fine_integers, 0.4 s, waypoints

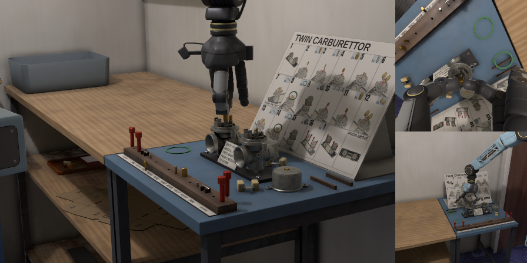R 772 167 912, 0 0 -100, 76 65 0, 4, tips 0 -15 157, 30 113 167, 0 12 160, -30 114 166. Base. Camera -172 -953 1232, 59 77 -24, 79 -62 -3
77206,16735,91161,-13065,-28559,26,387,0,-1472,15743,3034,11330,16650,0,1246,16011,-3034,11371,16617,0,0,0

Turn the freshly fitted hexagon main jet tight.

77182,16586,91079,-23662,-20660,-5,0,0,-872,15443,3034,11739,16337,0,-126,15231,-3034,11641,16440,-11,0,-1
